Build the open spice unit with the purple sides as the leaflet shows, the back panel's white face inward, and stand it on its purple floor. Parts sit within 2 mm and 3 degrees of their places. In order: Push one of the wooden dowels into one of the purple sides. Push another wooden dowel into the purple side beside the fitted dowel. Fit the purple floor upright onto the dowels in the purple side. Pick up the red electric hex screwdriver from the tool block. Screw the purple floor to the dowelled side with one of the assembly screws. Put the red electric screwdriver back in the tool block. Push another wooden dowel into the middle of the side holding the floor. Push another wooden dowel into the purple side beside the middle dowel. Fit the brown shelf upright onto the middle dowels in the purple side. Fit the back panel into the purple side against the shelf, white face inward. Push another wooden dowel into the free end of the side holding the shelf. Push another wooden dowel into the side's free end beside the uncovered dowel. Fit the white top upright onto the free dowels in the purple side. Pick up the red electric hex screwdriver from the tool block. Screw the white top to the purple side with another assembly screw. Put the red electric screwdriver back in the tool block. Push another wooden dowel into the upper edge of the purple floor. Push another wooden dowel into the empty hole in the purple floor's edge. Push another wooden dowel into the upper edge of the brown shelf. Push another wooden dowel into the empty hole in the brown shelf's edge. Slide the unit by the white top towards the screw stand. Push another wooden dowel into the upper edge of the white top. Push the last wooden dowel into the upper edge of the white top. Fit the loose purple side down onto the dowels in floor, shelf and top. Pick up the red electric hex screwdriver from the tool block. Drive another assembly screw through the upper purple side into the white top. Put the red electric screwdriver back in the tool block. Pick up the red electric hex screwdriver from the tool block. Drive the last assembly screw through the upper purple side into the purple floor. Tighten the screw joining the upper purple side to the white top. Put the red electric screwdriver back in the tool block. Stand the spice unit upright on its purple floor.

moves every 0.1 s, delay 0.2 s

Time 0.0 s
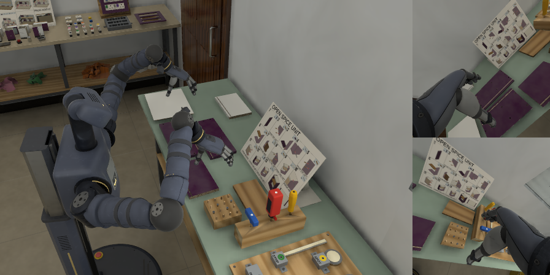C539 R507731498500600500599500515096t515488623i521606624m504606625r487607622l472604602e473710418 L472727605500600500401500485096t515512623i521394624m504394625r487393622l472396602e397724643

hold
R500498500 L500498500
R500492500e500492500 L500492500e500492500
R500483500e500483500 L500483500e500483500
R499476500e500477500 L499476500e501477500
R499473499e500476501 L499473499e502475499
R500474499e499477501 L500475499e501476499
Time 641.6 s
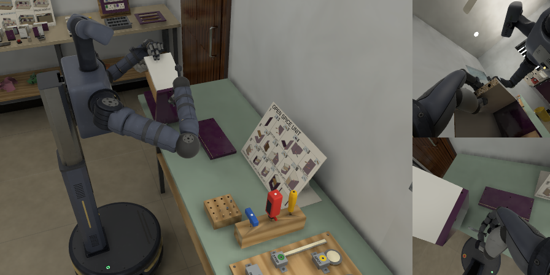C539 R460749617434568532574551544000t517535606i519552607m506544567r490542560l478541554e484725512 L437722676533537413487593535009t515466624i523442625m506442625r490457556l478458551e359766702

R497497507
hold
hold
hold
hold
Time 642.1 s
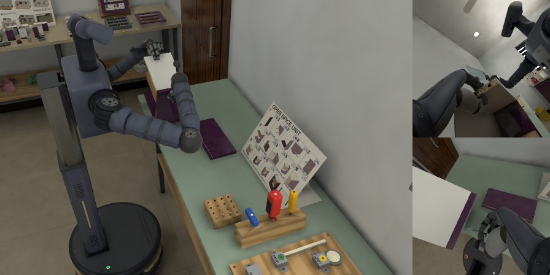C539 R459747621434568532574551544000t517535606i519552607m506544567r490542560l478541554e485724517 L437722676533537413487593535009t515466624i523442625m506442625r490457556l478458551e359766702

hold
R499499499
hold
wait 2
R501501500496497504500
R501501501492493508500
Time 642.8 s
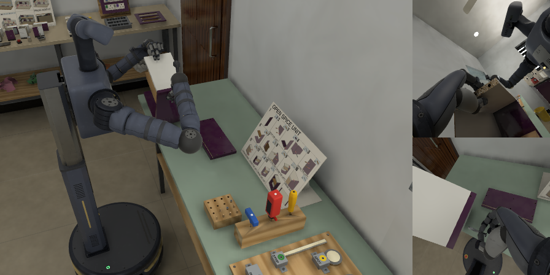C539 R459747621434568532574551544000t517535606i519552607m506544567r490542560l478541554e485724517 L437722676533537413487593535009t515466624i523442625m506442625r490457556l478458551e359767702

R502501501490491510500
R502502501491491511500
R501502501491492511500
R501502501491492510500
R501501501491491510500
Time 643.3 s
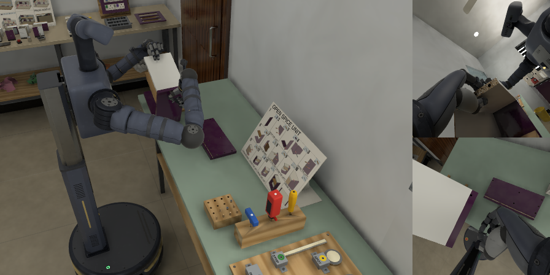C539 R459748621421560513558568544000t517535606i519552607m506544567r490542560l478541554e487724524 L437722676533537413487593535009t515466624i523442625m506442625r490457556l478458551e359767702

R501501501491491510500e503497520
R500501502492492509500
R500501502493494508500
R499500503495496505500
R498499503
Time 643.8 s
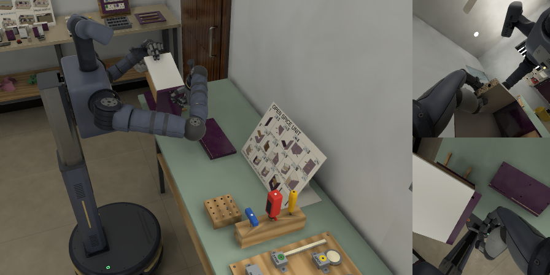C539 R459748621411545491538584539000t517535606i519552607m506544567r490542560l478541554e488723535 L437722676533537413487593535009t515466624i523442625m506442625r490457556l478458551e359767702

R498498502
hold
hold
hold
hold
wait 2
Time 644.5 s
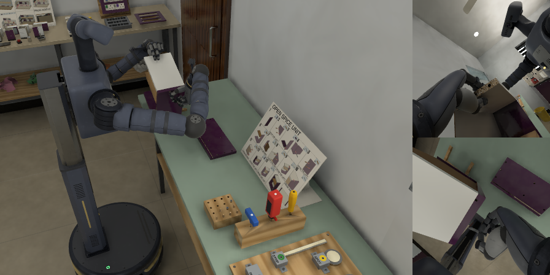C539 R458747622410542488535586537000t517535606i519552607m506544567r490542560l478541554e488723539 L437722676533537413487593535009t515466624i523442625m506442625r490457556l478458551e359767702

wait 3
R501500501501500500500
R501499502
R500498503
R500498503
R499498502
hold
R498499501
